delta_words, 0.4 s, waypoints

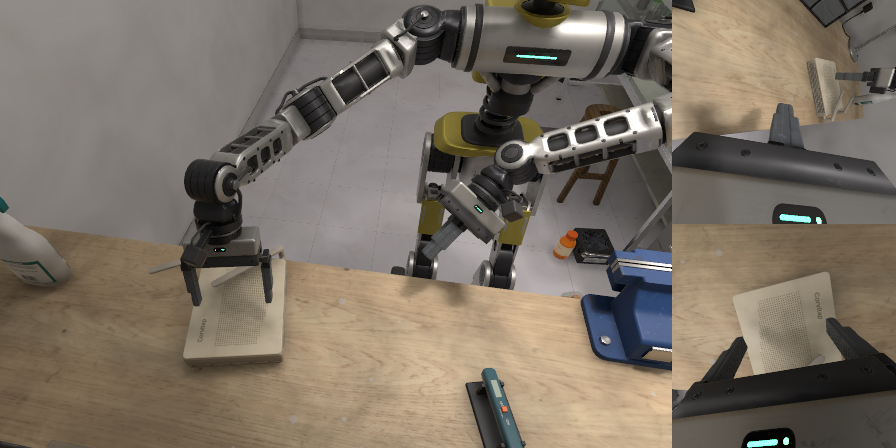R -185 598 375, 1 94 -34, -100 0 -4, 110. L 158 576 449, -67 58 -45, -74 -56 38, 0. Camera 675, -1 74 67, 100 2 0

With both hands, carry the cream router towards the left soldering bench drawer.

R right 7 down 47 near 1 tipaway 0 L left 36 down 15 near 21 tipaway 0 open 1
